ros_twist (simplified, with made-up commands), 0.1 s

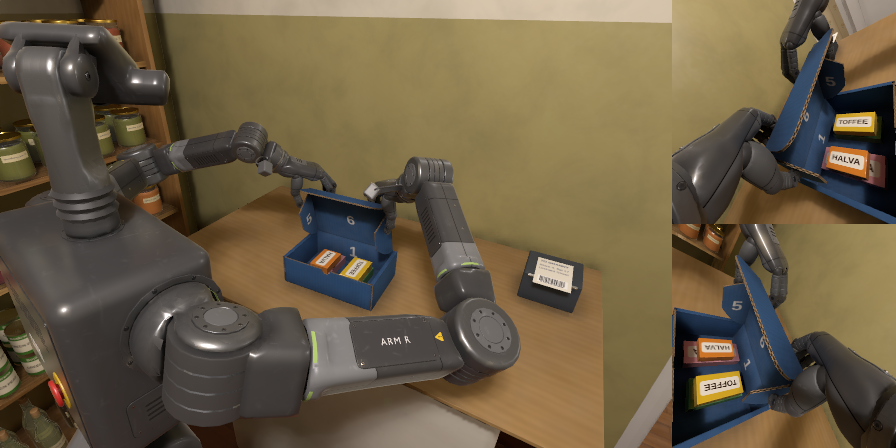R 560 -67 1041, 15 19 -97, 44 86 24, 48, tips 14 15 125, 21 78 126, 4 77 125, -13 78 121, -27 81 109. L 521 103 1041, 22 -10 -97, -78 58 -24, 48, tips 14 -15 124, 21 -77 125, 4 -78 125, -13 -78 121, -27 -80 109. Base. Camera -101 -500 1469, 66 57 -49, 66 -75 1

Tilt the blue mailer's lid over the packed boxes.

right_twist: {linear: {x: -0.066, y: -0.016, z: -0.061}, angular: {x: 0.25, y: -0.55, z: 0.09}}
right_gripper: {position: 0.045}
right_thumb: {thumb_x: 0.011, thumb_y: 0.005, thumb_z: 0.000}
right_index: {index_x: 0.000, index_y: 0.000, index_z: 0.000}
right_middle: {middle_x: 0.000, middle_y: 0.000, middle_z: 0.000}
right_ring: {ring_x: 0.000, ring_y: 0.000, ring_z: 0.000}
right_little: {little_x: 0.000, little_y: 0.000, little_z: 0.000}
left_twist: {linear: {x: -0.060, y: -0.014, z: -0.063}, angular: {x: 0.00, y: -0.63, z: -0.09}}
left_gripper: {position: 0.032}
left_thumb: {thumb_x: 0.000, thumb_y: 0.000, thumb_z: 0.000}
left_index: {index_x: 0.000, index_y: 0.000, index_z: 0.000}
left_middle: {middle_x: 0.000, middle_y: 0.000, middle_z: 0.000}
left_ring: {ring_x: 0.000, ring_y: 0.000, ring_z: 0.000}
left_little: {little_x: 0.000, little_y: 0.000, little_z: 0.000}
cmd_vel: {linear: {x: 0.000, y: 0.000}, angular: {z: 0.00}}
